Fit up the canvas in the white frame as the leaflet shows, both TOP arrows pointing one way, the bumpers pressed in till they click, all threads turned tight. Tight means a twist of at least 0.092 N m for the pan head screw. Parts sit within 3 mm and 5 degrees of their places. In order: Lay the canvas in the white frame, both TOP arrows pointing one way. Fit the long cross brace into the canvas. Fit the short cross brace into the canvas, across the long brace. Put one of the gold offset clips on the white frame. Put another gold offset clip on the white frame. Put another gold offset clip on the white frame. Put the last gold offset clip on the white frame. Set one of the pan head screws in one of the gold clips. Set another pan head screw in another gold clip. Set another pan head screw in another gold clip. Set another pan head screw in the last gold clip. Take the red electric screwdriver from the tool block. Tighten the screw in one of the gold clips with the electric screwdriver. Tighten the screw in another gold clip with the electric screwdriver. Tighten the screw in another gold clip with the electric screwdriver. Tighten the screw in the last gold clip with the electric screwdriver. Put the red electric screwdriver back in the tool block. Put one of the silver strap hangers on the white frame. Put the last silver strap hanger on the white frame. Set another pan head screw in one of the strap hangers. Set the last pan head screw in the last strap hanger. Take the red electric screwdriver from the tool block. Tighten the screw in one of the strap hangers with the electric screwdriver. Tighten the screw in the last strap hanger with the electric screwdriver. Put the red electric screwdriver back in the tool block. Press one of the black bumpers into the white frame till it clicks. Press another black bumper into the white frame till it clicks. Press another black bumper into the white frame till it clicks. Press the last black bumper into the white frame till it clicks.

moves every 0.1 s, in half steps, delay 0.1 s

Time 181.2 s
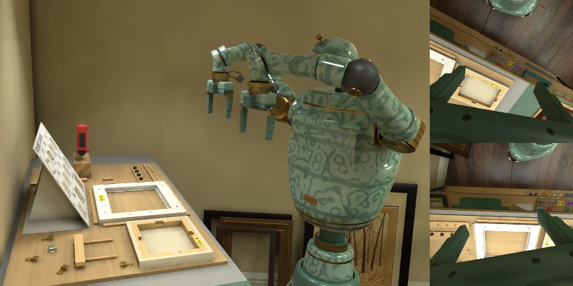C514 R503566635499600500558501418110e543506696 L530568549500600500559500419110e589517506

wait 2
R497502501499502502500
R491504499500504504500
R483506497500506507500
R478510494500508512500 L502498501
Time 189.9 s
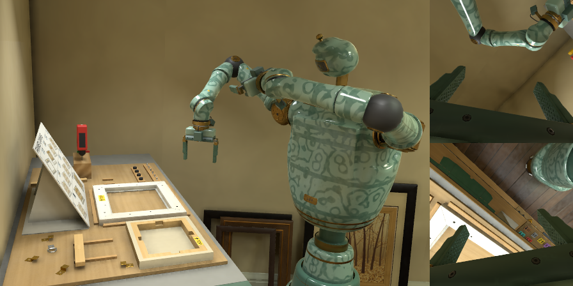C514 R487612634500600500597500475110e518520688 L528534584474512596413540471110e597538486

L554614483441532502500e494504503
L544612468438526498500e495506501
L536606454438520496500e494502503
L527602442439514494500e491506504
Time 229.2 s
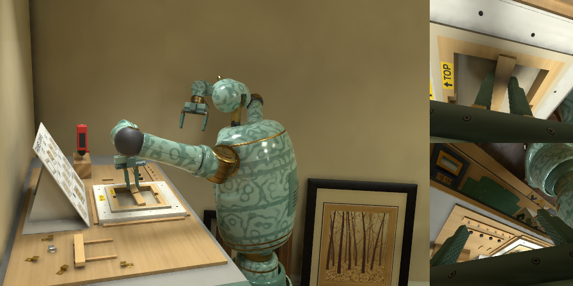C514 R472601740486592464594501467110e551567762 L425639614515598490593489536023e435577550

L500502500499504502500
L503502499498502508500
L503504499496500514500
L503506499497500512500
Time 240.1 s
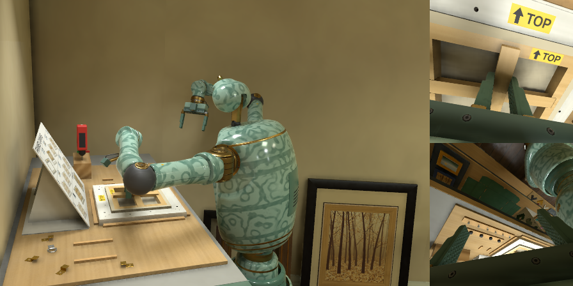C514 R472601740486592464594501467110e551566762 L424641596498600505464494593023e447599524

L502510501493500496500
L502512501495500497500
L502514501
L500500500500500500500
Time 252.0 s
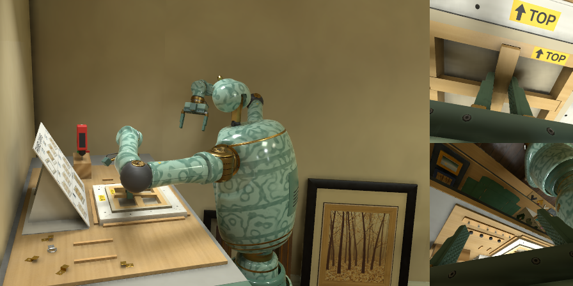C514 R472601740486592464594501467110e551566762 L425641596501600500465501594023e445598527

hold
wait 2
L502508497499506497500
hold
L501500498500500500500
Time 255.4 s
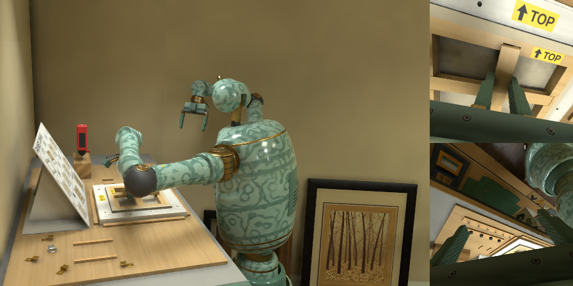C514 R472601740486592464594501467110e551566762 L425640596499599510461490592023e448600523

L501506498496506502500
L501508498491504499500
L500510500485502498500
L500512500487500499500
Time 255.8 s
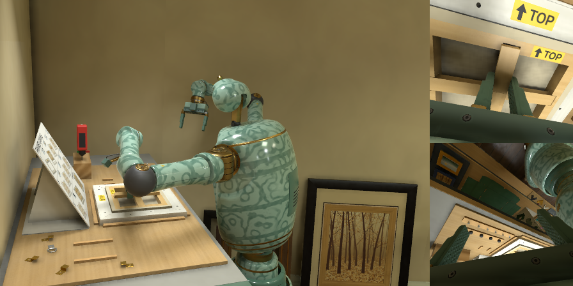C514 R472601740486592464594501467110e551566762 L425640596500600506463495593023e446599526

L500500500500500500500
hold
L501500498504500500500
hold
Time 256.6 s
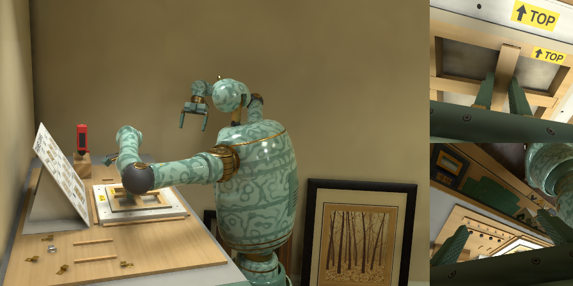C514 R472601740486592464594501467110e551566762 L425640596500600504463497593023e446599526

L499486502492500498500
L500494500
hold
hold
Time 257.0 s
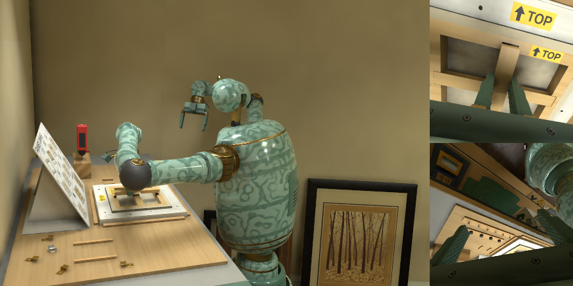C514 R472601740486592464594501467110e551566762 L425638596501600499463501593023e444597528

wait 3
L503500499
hold
hold
L501498498
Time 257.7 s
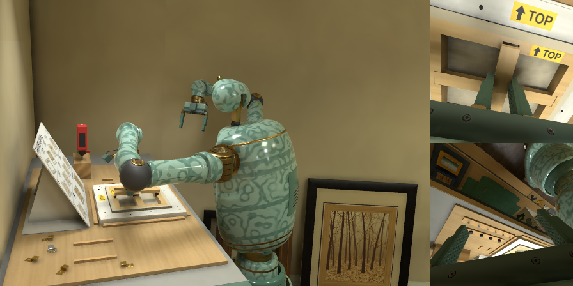C514 R472601740486592464594501467110e551566762 L425638596501600499463501593023e444597528

hold
L500500500502500501500
L500502500506500501500
L500502500510500499500
L502502501510500499500
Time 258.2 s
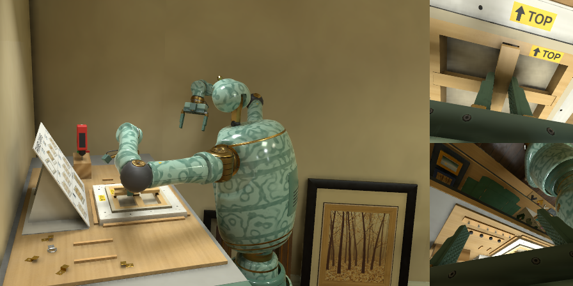C514 R472601740486592464594501467110e551566762 L425638596501600502463498593023e445597527

L499502502510500499500
L499504502512500500500
L500504500
L501502498503498502500
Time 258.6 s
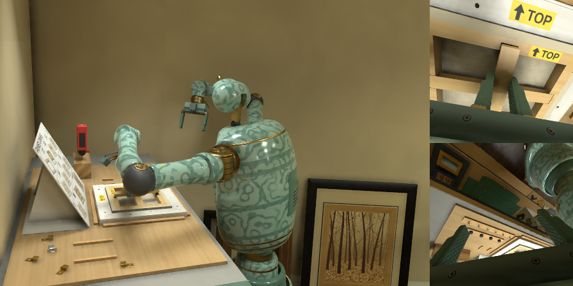C514 R472601740486592464594501467110e551566762 L425639596502600510463492593023e447599525

L501502498
L499502497500498500500
L499502497499498502500
L499504497
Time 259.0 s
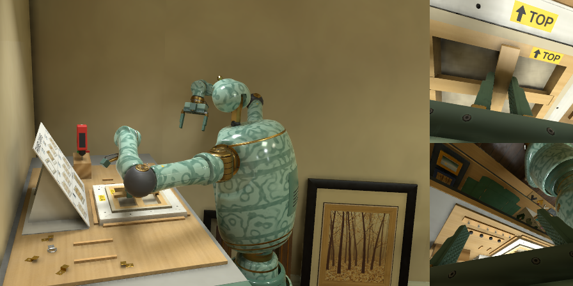C514 R472601740486592464594501467110e551566762 L425640596501599510462491592023e448600524

L501504498498502503500
L501504498
L501504498500504500500
L501504498500506500500
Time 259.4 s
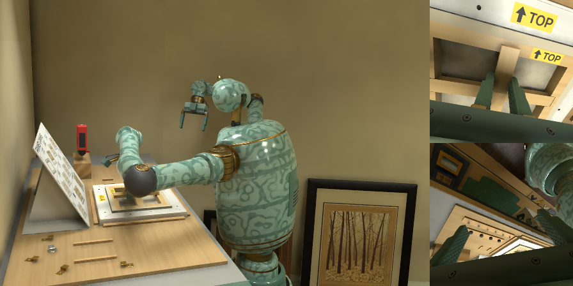C514 R472601740486592464594501467110e551566762 L425640596498600509463491593023e448600524

L500506500497504498500
L502508501490502497500
L501510503489500496500
L501512503490500497500
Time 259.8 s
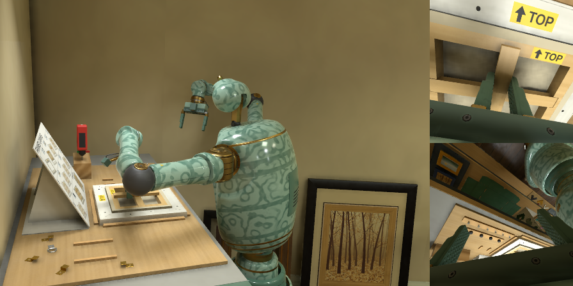C514 R472601740486592464594501467110e551566762 L425640595500600504465496594023e447599525

L501514503494500499500
L500500500502500501500
hold
hold
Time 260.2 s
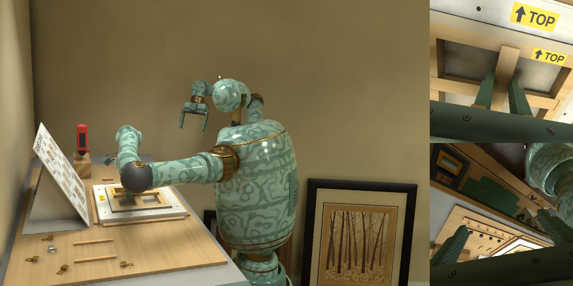C514 R472601740486592464594501467110e551566762 L425640596500600501465499594023e445598527

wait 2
L501500498
hold
L502498501503498499500
L502496504507498500500
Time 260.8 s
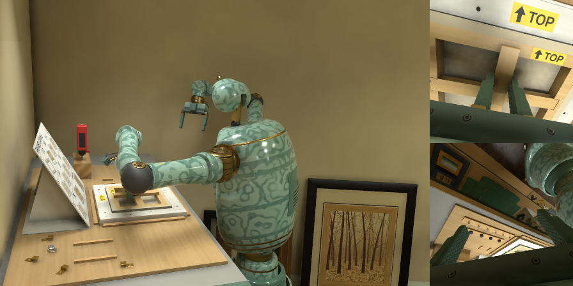C514 R472601740486592464594501467110e551566762 L425640596500600502465498594023e445599526

L504494505512498500500
L504494505512498500500
L502498501508498498500
L500502500
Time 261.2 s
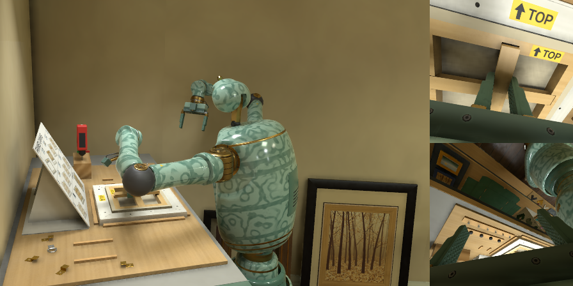C514 R472601740486592464594501467110e551566762 L425640596500600508464492593023e447600525

L500504500
L501502498500498500500
hold
L501502498500498500500
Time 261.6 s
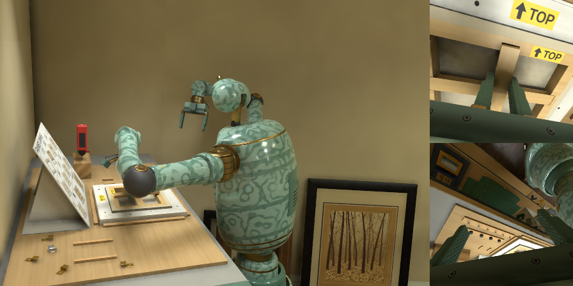C514 R472601740486592464594501467110e551566762 L425640596501600510463491592023e448600524

L499504497499498502500
L499504497
L499502497498500503500
L499502497
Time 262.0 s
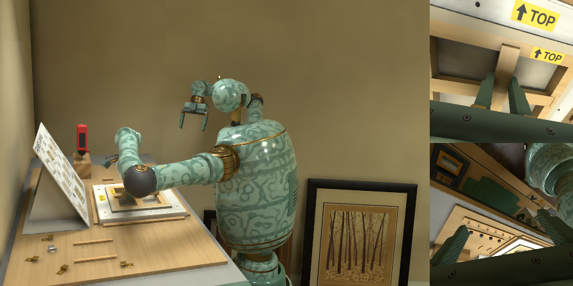C514 R472601740486592464594501467110e551566762 L425641596500600510462491592023e448600524

L501502498499502502500
L502502497
L502502497499504502500
L502502497496504500500
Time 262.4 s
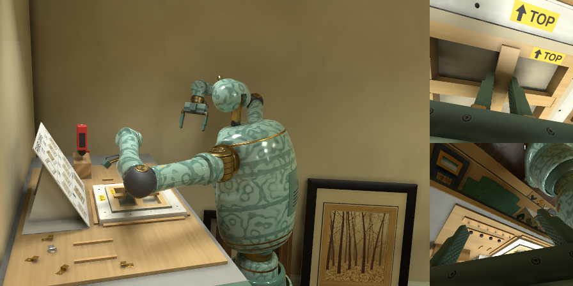C514 R472601740486592464594501467110e551566762 L425641596499600509463491593023e448600524

L501504498489502498500
L500506500485500498500
L500506500488500497500
L502506501494500499500
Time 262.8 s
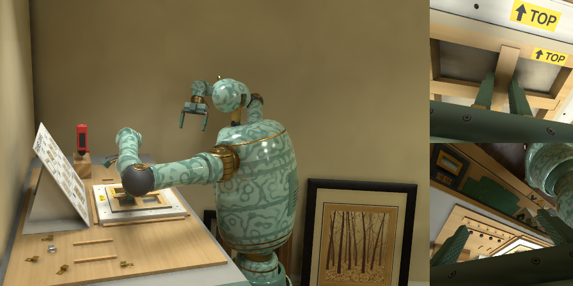C514 R472601740486592464594501467110e551566762 L425642596500600503465497593023e446600526

L503506499496500500500
L503506499496500500500
hold
hold
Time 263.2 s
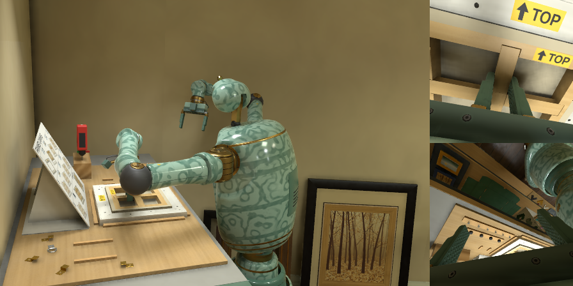C514 R472601740486592464594501467110e551566762 L425643596501600498464502593023e444600528

L500500500
L500500500500500500513
hold
hold
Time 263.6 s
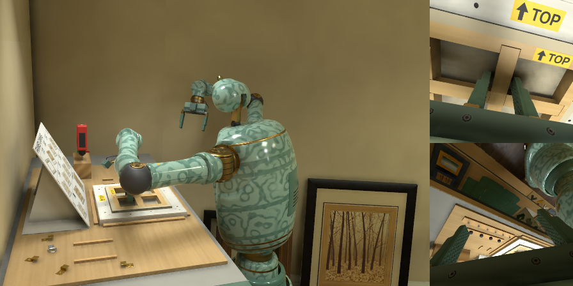C514 R472601740486592464594501467110e551566762 L425644596502600498465502593036e444600528

hold
L501494498
L501476494
L503458483500498500509
L509460454501486498500
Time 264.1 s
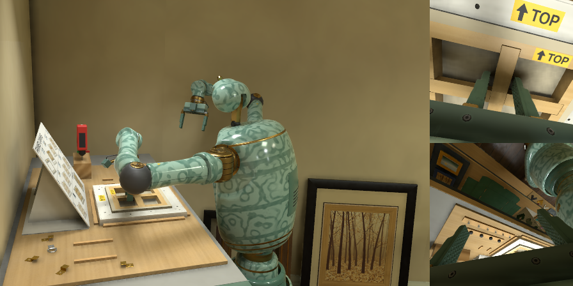C514 R472601740486592464594501467110e551566762 L425642595501600498465502593036e444599528

L514474422503472495500
L515486393504462493500
L513492380505456491500
L503498376505454491500
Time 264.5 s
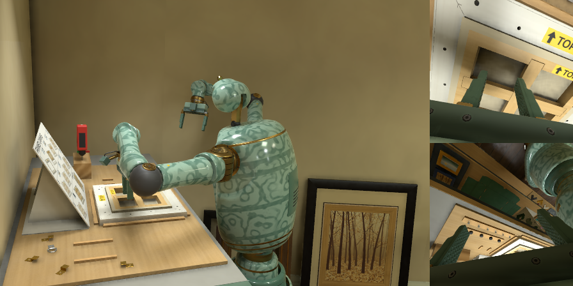C514 R472601740486592464594501467110e551566762 L427636581504600501449501586045e455597517

L490498376505456491500
L473498377507456492500
L459498381506454494500
L448500388506456494500
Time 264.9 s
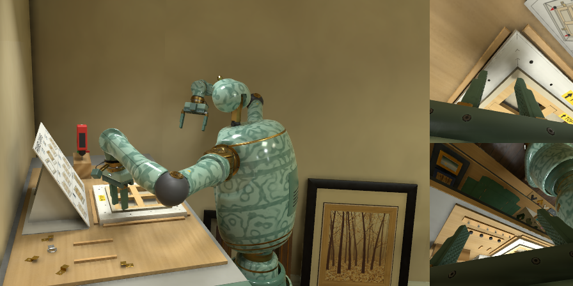C514 R472601740486592464594501467110e551566762 L425635555509599508424501565045e474598506

L444500395505460496500
L442500401506462497500
L444500406505462499500
L437500414505458499500
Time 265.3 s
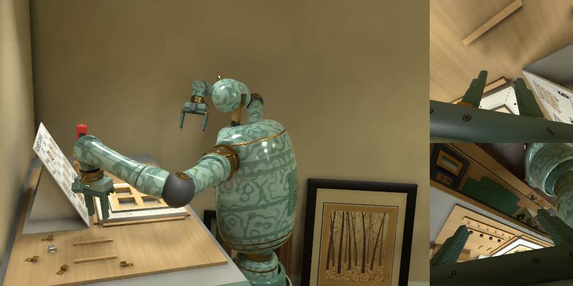C514 R472601740486592464594501467110e551566762 L414635533509598516408502540045e476598505

L427502422505458499500
L420506446504472500500
L417508472e422494542
L425508497
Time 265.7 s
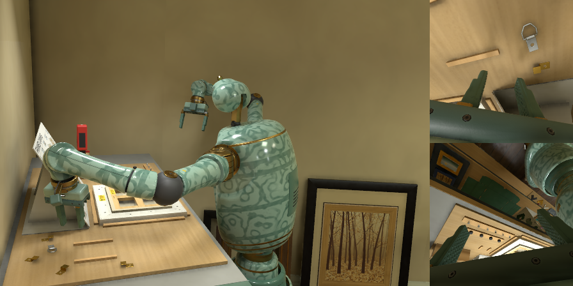C514 R472601740486592464594501467110e551566762 L399635517505597523401502514045e467599509

L437504512
L449506516497500501500
L458506512
L476504509
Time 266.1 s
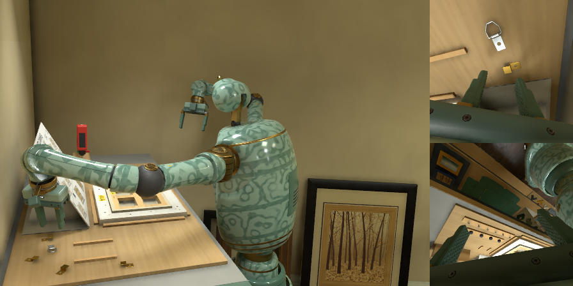C514 R472601740486592464594501467110e551566762 L386637518505597523401502513045e453597519

hold
L500498500
hold
L500504500
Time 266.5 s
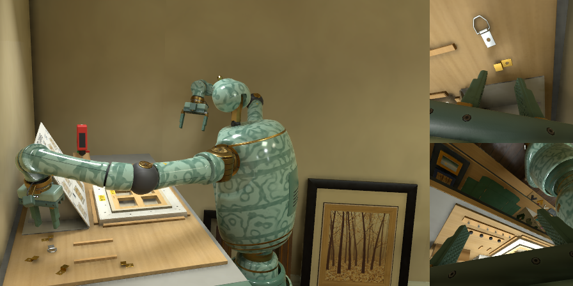C514 R472601740486592464594501467110e551566762 L383637519505597523401502513045e450597522

L501522503
L503540506
L503544506502500501500
L503536506
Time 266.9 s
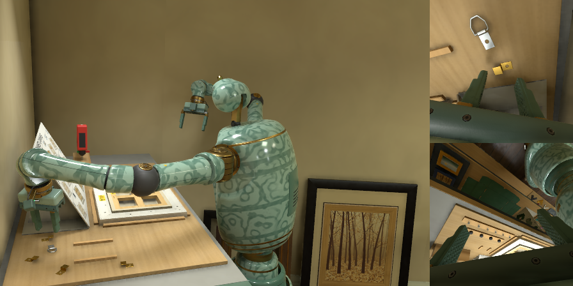C514 R472601740486592464594501467110e551566762 L383643520505597522401502513045e451600520

L501522505
L502512504
L502504501
hold
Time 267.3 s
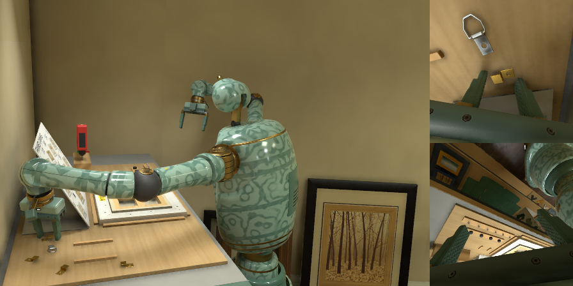C514 R472601740486592464594501467110e551566762 L383647521505597523401502513045e452601520

hold
L508502495
L514500492
L517500487
L516500484
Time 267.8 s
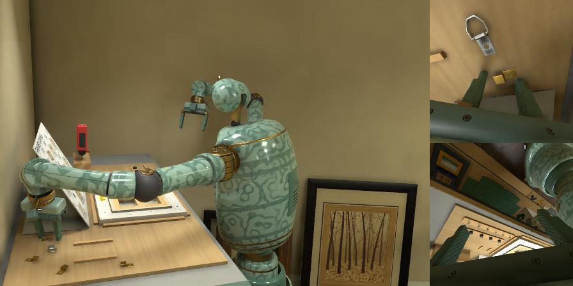C514 R472601740486592464594501467110e551566762 L384647521505597523401502513044e453601519

L515500483
L512500484
L511500486
L513500487
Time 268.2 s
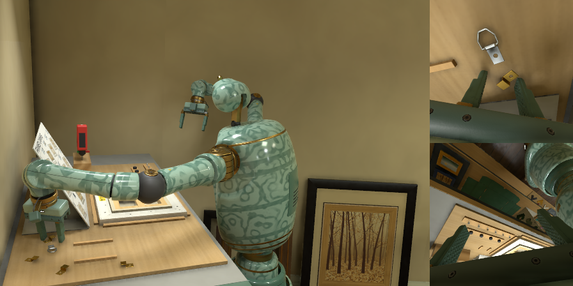C514 R472601740486592464594501467110e551566762 L388647517505597523401502513045e456601516

L511500490
L507500492
L498500496
L489500498
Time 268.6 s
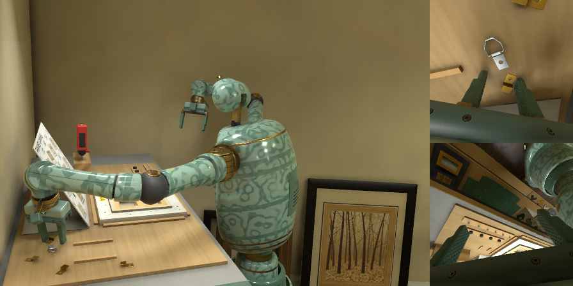C514 R472601740486592464594501467110e551566762 L389647516505597523401502513045e457601515

L481500500
L478500501
L485500503
L493500500
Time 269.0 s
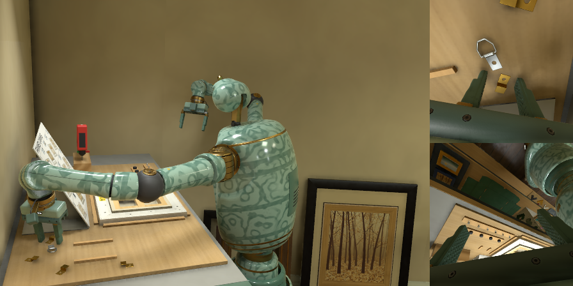C514 R472601740486592464594501467110e551566762 L386647515505597523401502513045e454601518

hold
hold
L503500502500508500500
L503502502500518500460
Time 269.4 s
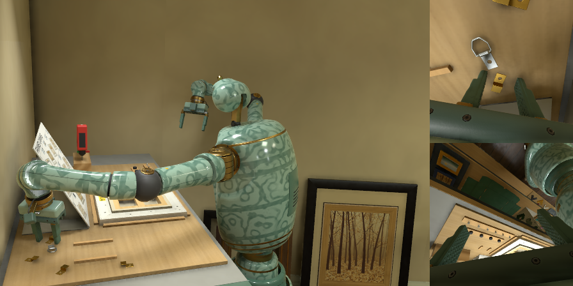C514 R472601740486592464594501467110e551566762 L385647515505597523401502513045e453601519

L503502502500514500460
L502502501500506500460
L500502500500500500485
L501496498
